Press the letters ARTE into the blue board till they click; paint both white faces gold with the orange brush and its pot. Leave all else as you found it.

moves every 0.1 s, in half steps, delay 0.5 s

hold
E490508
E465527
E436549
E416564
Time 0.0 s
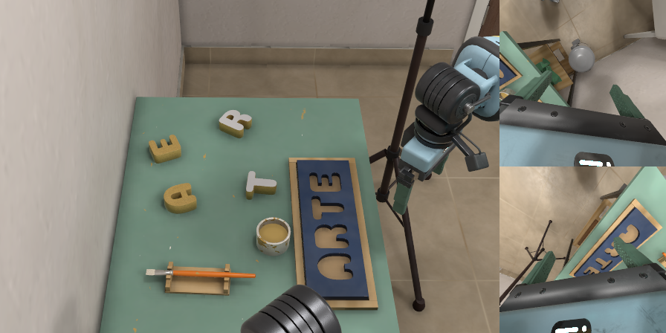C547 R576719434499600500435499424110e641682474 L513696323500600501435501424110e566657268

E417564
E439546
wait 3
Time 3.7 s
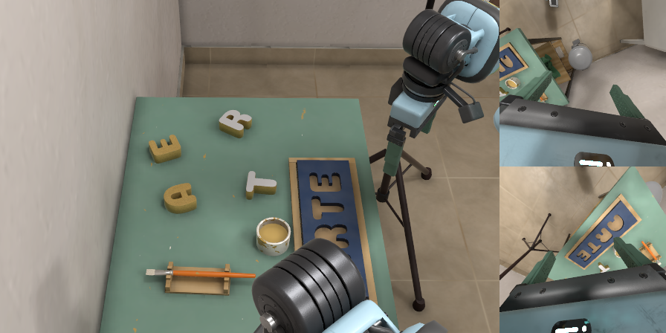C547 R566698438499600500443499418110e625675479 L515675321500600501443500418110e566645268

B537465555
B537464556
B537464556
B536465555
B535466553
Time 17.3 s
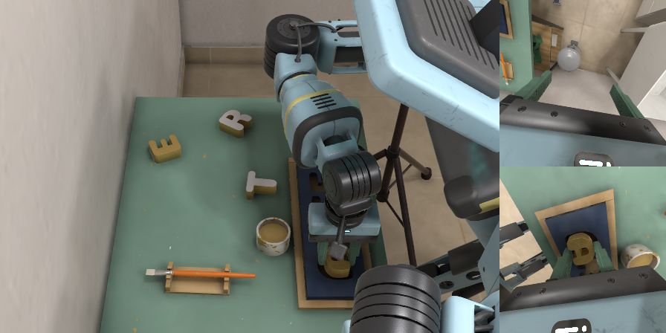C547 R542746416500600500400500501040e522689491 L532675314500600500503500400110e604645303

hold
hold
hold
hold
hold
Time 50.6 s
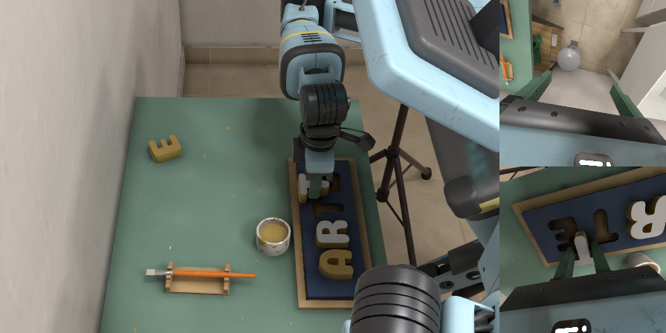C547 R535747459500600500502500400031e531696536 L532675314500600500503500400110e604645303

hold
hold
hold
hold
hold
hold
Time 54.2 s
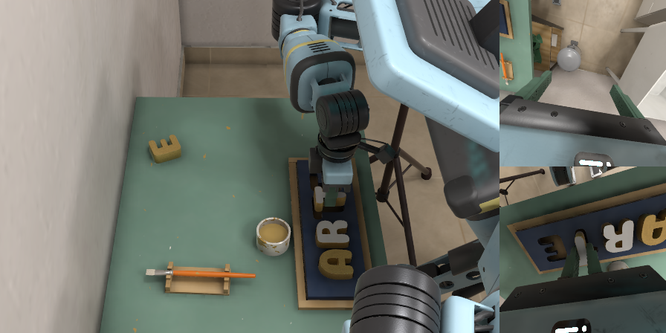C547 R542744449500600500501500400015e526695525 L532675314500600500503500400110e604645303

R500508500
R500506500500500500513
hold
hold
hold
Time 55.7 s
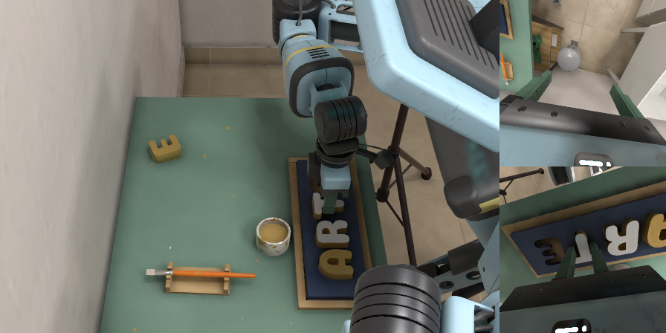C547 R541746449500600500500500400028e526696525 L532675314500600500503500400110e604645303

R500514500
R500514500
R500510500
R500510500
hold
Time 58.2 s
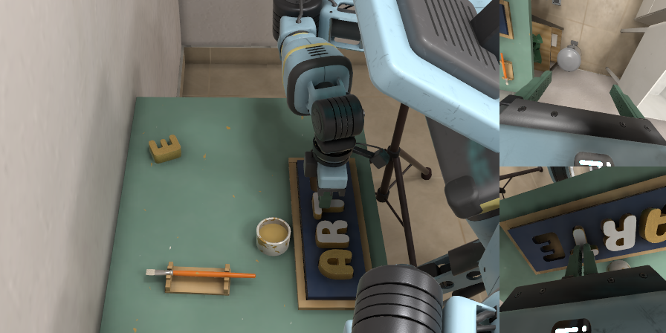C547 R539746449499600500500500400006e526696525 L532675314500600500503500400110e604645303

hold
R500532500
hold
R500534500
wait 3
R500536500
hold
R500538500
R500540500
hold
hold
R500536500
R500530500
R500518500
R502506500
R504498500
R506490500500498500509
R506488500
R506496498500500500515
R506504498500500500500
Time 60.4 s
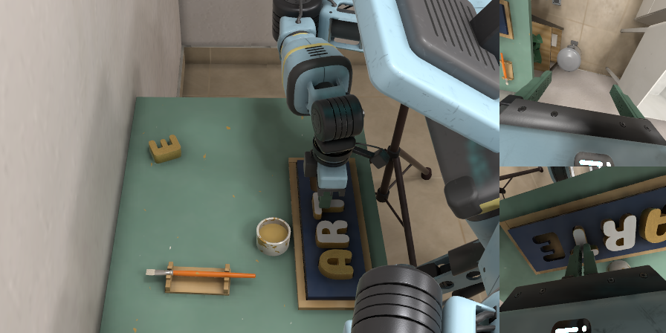C547 R539746449500600500500500400006e526696525 L532675314500600500503500400110e604645303

R504510500500498500503
R502514500
R502516500
R500514500
R500510500
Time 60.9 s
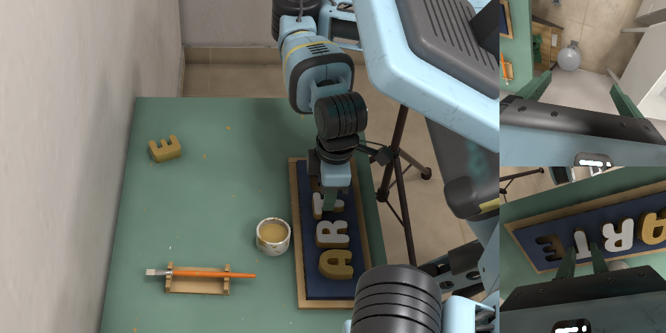C547 R541745449500600500501500400027e526695525 L532675314500600500503500400110e604645303

hold
hold
R500500500500500500485
hold
hold
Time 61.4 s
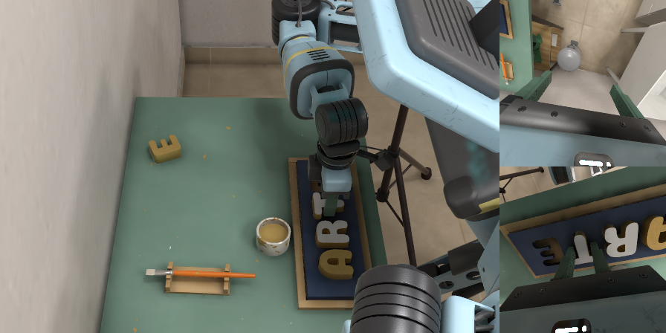C547 R541748449500600500502500400030e526697525 L532675314500600500503500400110e604645303

hold
hold
R500500500500500500497
hold
hold
hold
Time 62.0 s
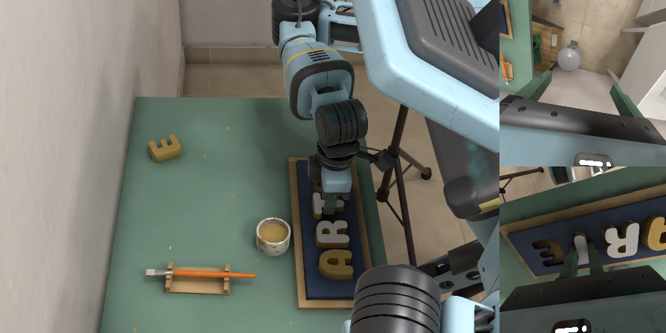C547 R541749449500600500502500400018e526697525 L532675314500600500503500400110e604645303

hold
hold
hold
hold
R500498500
R500496500
hold
R500498500
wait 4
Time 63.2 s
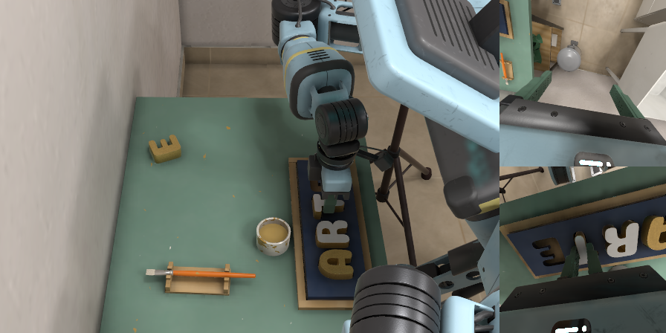C547 R541748449500600500502500400016e526697525 L532675314500600500503500400110e604645303

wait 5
R500496500
R500492500
R500486500
R500482500
R500480500
R500480500
R500484500
R500492500
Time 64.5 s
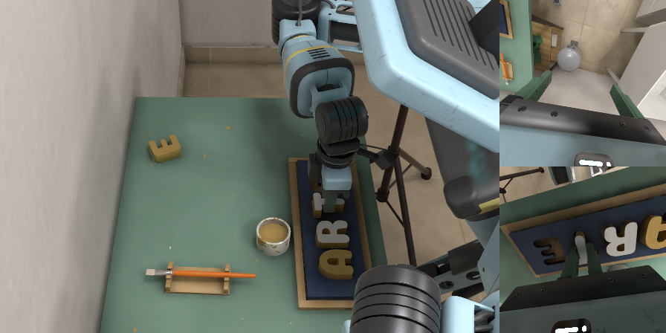C547 R541747449500600500502500400016e526696525 L532675314500600500503500400110e604645303

R500498500
hold
hold
R500502500
R500504500
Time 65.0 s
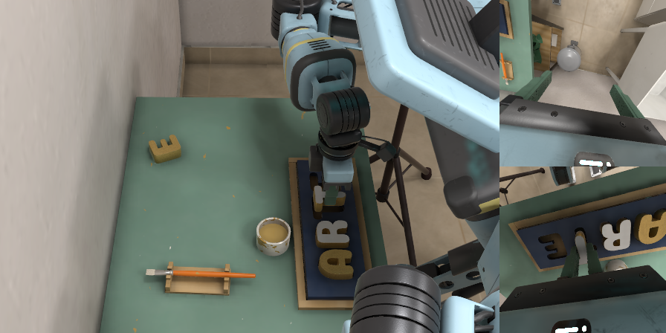C547 R541742449500600500502500400016e526694525 L532675314500600500503500400110e604645303

R500508500
R500510500
R500512502
R500514502
R500516500
R500516500
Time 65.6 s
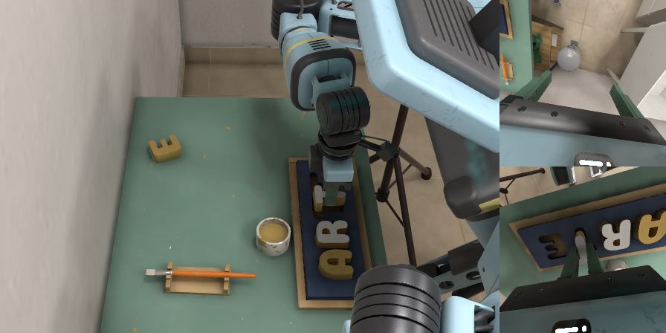C547 R541742449500600500502500400016e526694525 L532675314500600500503500400110e604645303

R500514500
R500510500
R500508500
R500506500500500500512
hold
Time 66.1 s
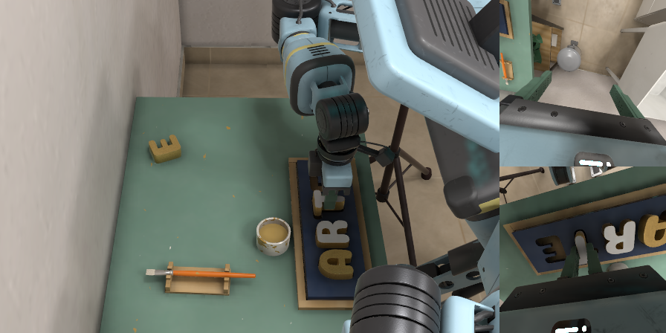C547 R541746449500600500502500400016e526696525 L532675314500600500503500400110e604645303

hold
hold
hold
hold
hold
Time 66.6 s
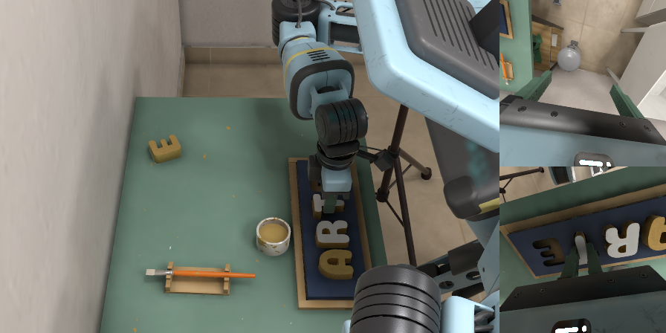C547 R541748449500600500502500400016e526698525 L532675314500600500503500400110e604645303

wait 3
R500494500
R498486500
R496482500
R494482500
R492488500
R494496500500500500488
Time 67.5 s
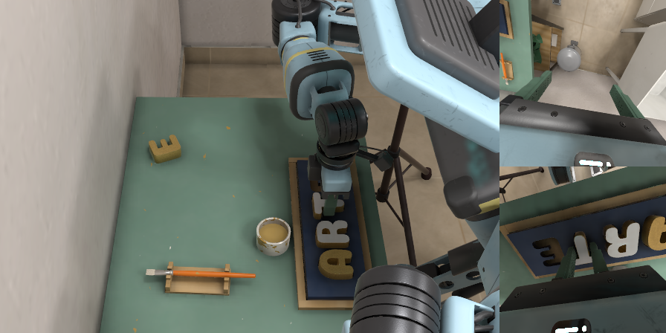C547 R541748449500600500502500400028e526698525 L532675314500600500503500400110e604645303

R496504500
R498512500500500500486
R500516500
R500514500
R500512500
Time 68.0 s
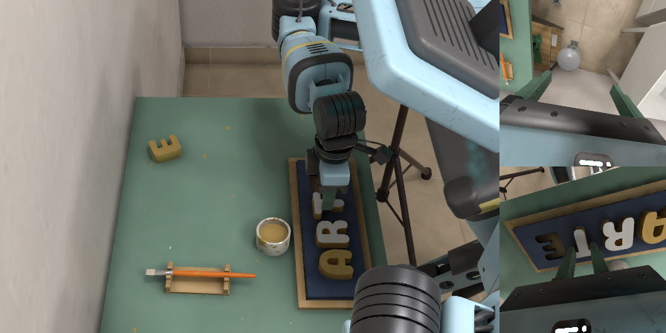C547 R540744449500600500502500400028e526695525 L532675314500600500503500400110e604645303

R500514500
hold
hold
hold
R500510500
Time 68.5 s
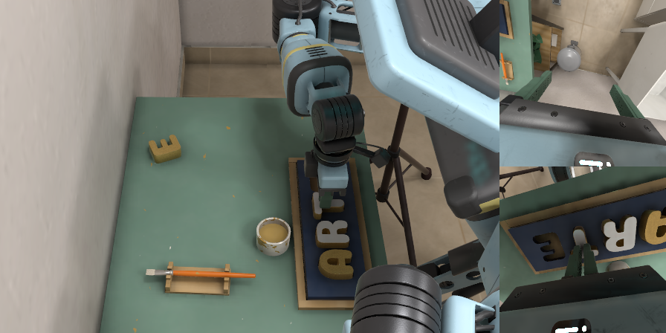C547 R540746449500600500502500400006e526697525 L532675314500600500503500400110e604645303

R500504500
R500496500500500504500
R500490500500500510500
R502486500500500516500
R502488498499500522508e496474486
R504492498499500528500
R504494500499500530513
R504498500499500528500
R504502498499502524508
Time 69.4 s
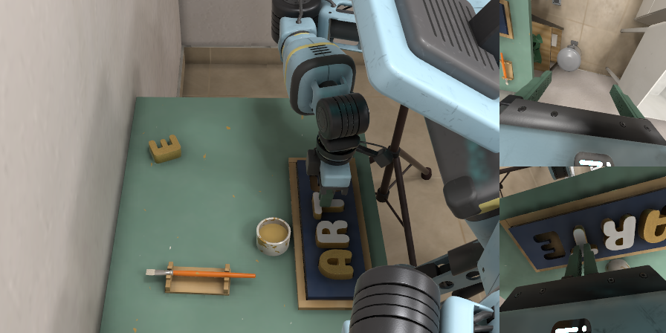C547 R540745449495600500502500400006e526696525 L532675314500600500503500400110e604645303

R502508500500502518500
R502514500500500510500
R502518502
R500518500502500502500
R500514500
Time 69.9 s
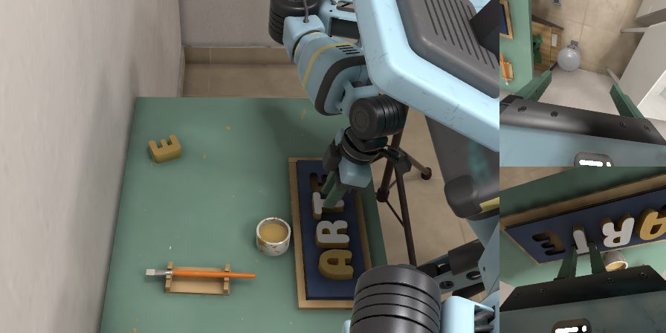C547 R541743449469595499502499400030e525691520 L532675314500600500503500400110e604645303

R500508500
hold
hold
R500500500500500500484
hold
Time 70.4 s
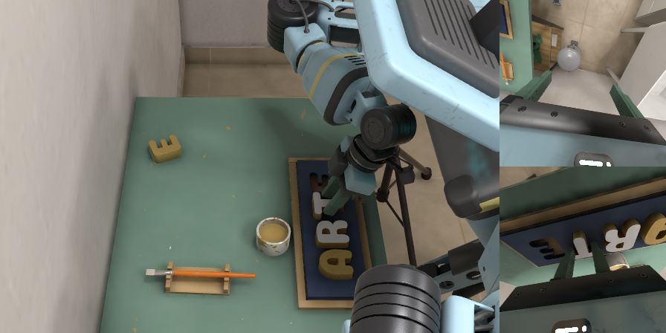C547 R541747449462593500501500400031e524692517 L532675314500600500503500400110e604645303

hold
hold
hold
R500500500500500500497
hold
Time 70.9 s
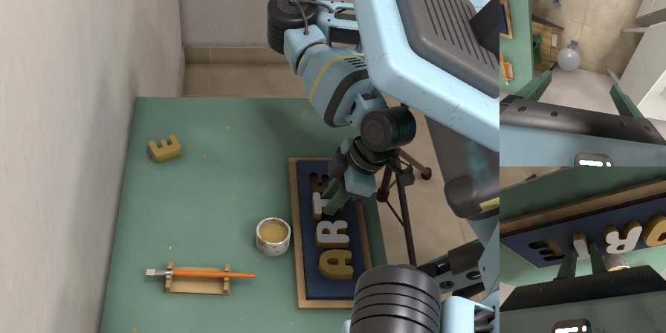C547 R541748449462593500501500400019e524693516 L532675314500600500503500400110e604645303

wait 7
R500496500
R500492500
R500492500
hold
R500500500
R500500500
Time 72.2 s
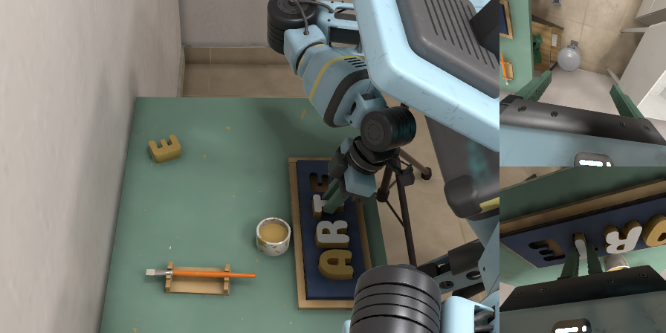C547 R541748449462593500501500400015e524693516 L532675314500600500503500400110e604645303

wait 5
R500496500e500488500
R500492500e500476500
R498486502500502498500e500472508
R492480504498508494500e504474516
R486478508498516486500e507476526
R480478514498522480500e511486534
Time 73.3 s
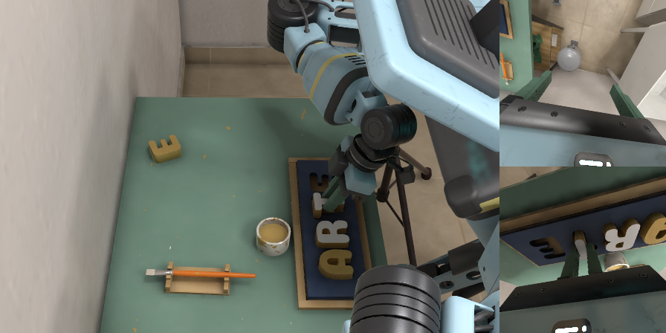C547 R541747449462593500501500400015e524692516 L532675314500600500503500400110e604645303

R472482519497530474500
R467486521495536470500
R467488523491538468500
R467490523489536468500
R467492523489536470500
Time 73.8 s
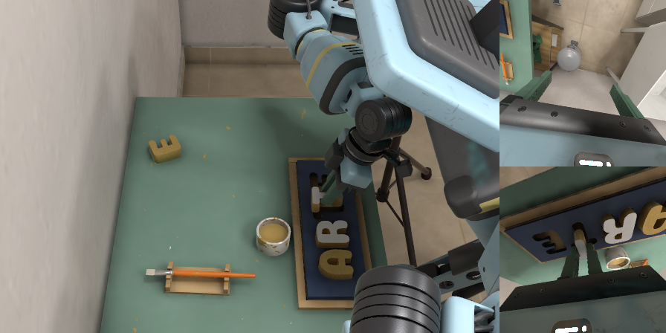C547 R539742450467595501495500400015e525685519 L532675314500600500503500400110e604645303

R469492523487538472500
R469494521485538474500
R467498521483538474500
R467498523479538475500
R469500523477538477500
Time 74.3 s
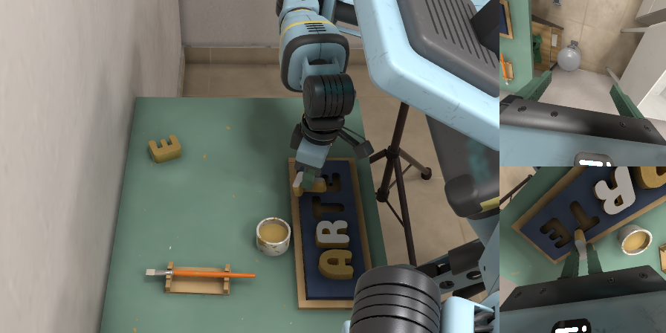C547 R530738456499600499460499408015e530689535 L532676314500600500503500400110e604644303

R471502523476536479500
R471504521476536479500
R469504521474538481500
R469506521472538483500
R471508521470536485500
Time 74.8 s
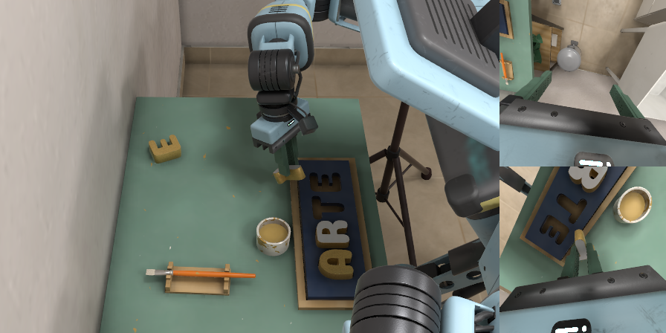C547 R521736463521595478429499429015e538695548 L532676314500600500503500400110e604644303

R471510521468538489500
R469512521468538491500
R470514519468536491500
R472518517464534493500
R476520517462528495500
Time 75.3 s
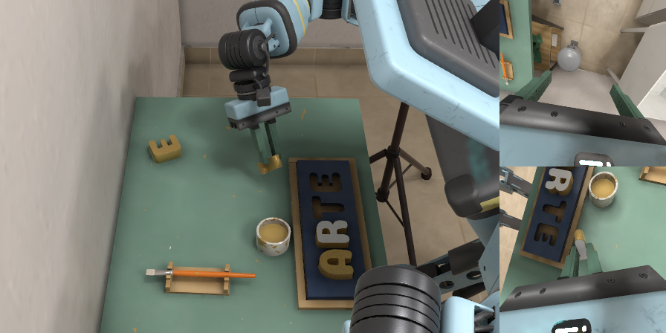C547 R513737468524581447409500458015e549702559 L532675314500600500503500400110e604644303

R482520516464520497500
R486520510468512499500
R490516504476506499500
R494510502486502500500
R498504502492500500500
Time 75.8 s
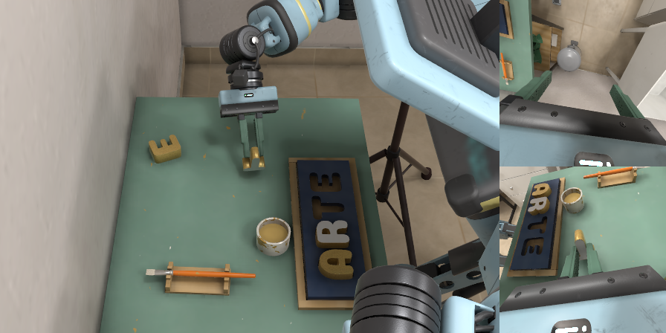C547 R505741473509561421401500488015e560708566 L532675314500600500503500400110e604644303

hold
hold
hold
hold
R502502498
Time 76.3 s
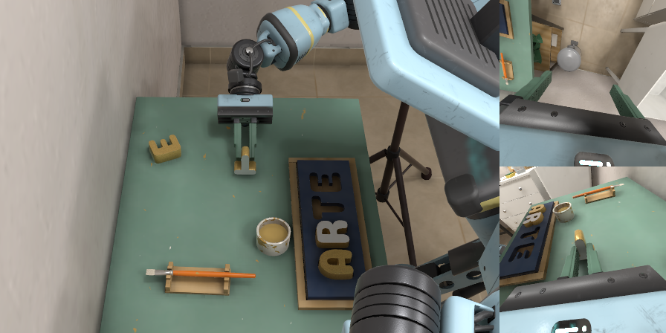C547 R501745476501538407400500499015e566716568 L532675314500600500503500400110e604644303

hold
R500506500
R500508500
R500508500
R500506500
R500504500
hold
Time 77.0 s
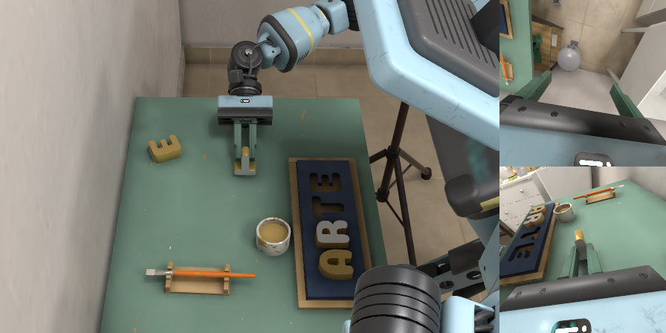C547 R501745476501537407400500499015e566716568 L532675314500600500503500400110e604644303

hold
hold
hold
R500502500
R500504500
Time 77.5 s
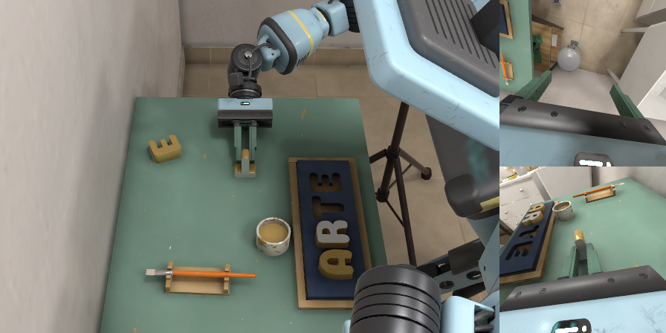C547 R501747476501537407400500499015e566717567 L532675314500600500503500400110e604644303

hold
R500506500
hold
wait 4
R500502500502500500531
hold
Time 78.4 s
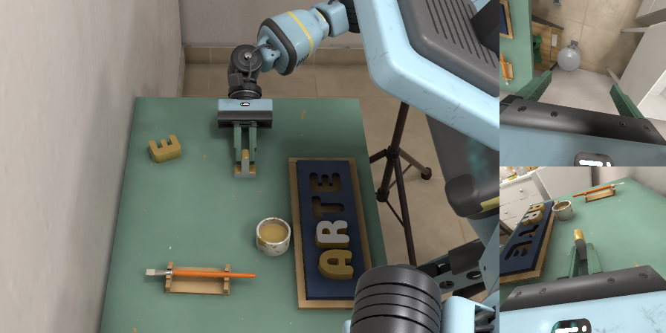C547 R501748476501537407400500499015e566717567 L532675314500600500503500400110e604644303

hold
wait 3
R500500500502500500500
R500498500508500500500
R500496500518500500500
R500492500530500501500
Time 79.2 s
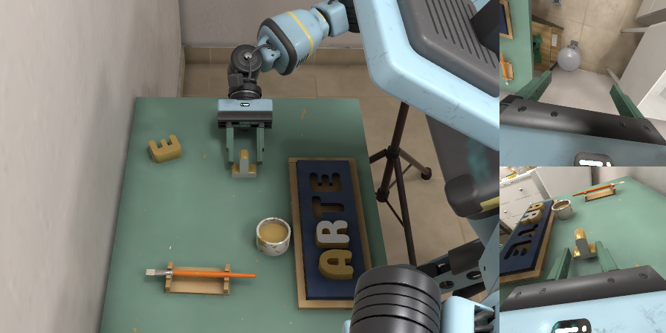C547 R501748476501538407400500499046e566717567 L532675314500600500503500400110e604644303

R500490498540498499500
R500488498548498499500
R500490498552500501500e458454485
R498490498554500501500e451452477
R498492498552500499500
R498494498552500501500
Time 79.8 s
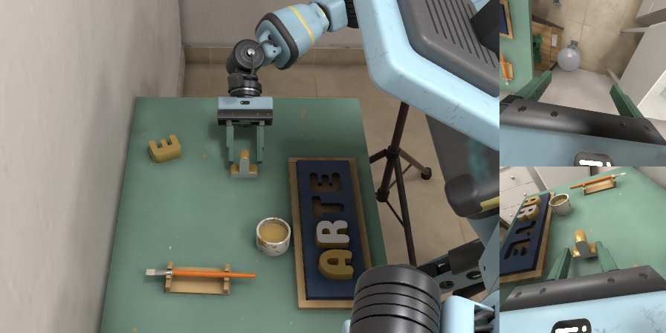C547 R501747476501550413400500499046e565713568 L532675314500600500503500400110e604644303

R500498500554500501500
R500498498554500501500
R500498498552500499500
R500500498552500499500
R500500498554500501500
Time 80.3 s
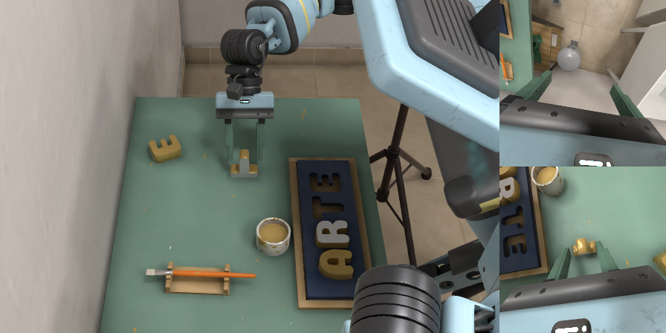C547 R501744475501584446400500499046e553701562 L532675314500600500503500400110e604645303

R500498498552500501500e452468423
R500498496552498501500e456458415
R500500496552498501500e462446409
R500500496548500499500e470444409
R500500498542500499500e480448413 Le500504498
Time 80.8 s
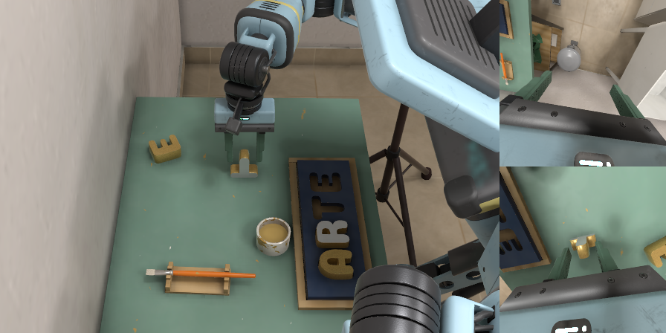C547 R502744475500600494400500499046e537693547 L532675314500600500503500400110e604645303

R500498500532500501500e488460428
R500496498520500500500e495472454
R500500500510500500500
R500500500504500500500
hold
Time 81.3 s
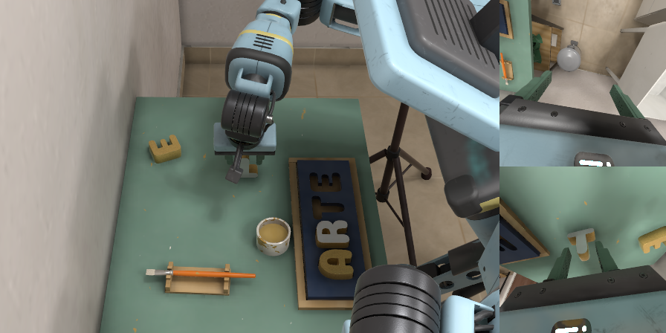C547 R502744474500589545400500499046e525678519 L532676314500600500503500400110e604645303

hold
R500502500e502488496
R500506500500498500500e502486494
R500508500e502488496
R500512502500498500493e500494494
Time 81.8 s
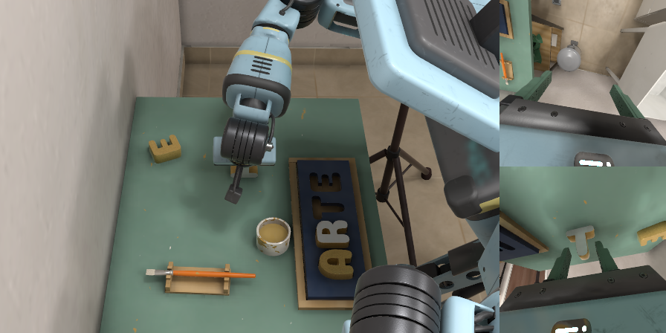C547 R502744474500582558400500499046e524675512 L532675314500600500503500400110e604645303

R498514502500498500500e500498496
R500514502500496500484
R500508502
R500504500
R500504500
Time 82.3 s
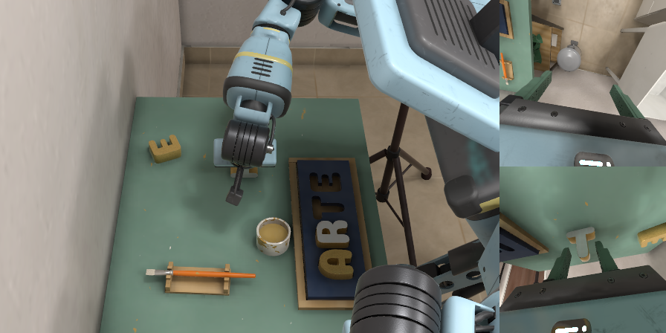C547 R502745474499582558400500499046e525673511 L532675314500600500503500400110e604645303

hold
hold
R500500500500500500486
hold
hold
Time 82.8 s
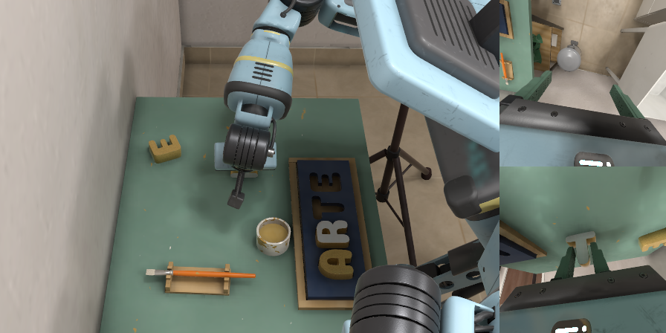C547 R501748475498582558400500496030e525673510 L532675314500600500503500400110e604645303

hold
hold
R500500500500500500497
hold
hold
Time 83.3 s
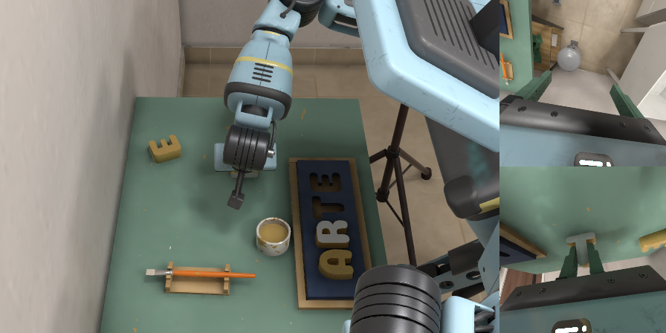C547 R501748475498582558400500496018e525673510 L532675314500600500503500400110e604645303

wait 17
R500498500
R500494500498500500500
R500492502490500500500
R500490504480500500500
R500492508470500499500
R500494510460500497500
R500496510454500497500
R500498510452500499500
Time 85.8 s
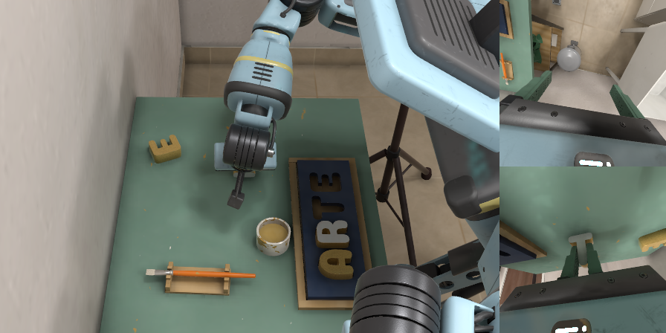C547 R501748475498582557400500496015e525673511 L532675314500600500503500400110e604645303

R500500510452502499500
R500502510450502497500
R500504512452500497500e550528581
R500504512452500499500
R502504510450500499500
